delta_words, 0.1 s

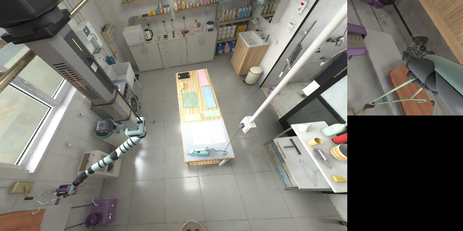R -1263 1229 -23, -96 -16 -21, 10 48 -87, 0, tips 56 99 78, 23 55 73, 5 52 78, -12 52 75, -29 49 70. Base. Camera 2382, -12 84 52, 99 14 0

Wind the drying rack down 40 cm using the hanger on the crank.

R left 16 down 3 away 11 tipnear 1 cw 2 tipleft 1i500500499m500500501r500500500l500500500 B500500500
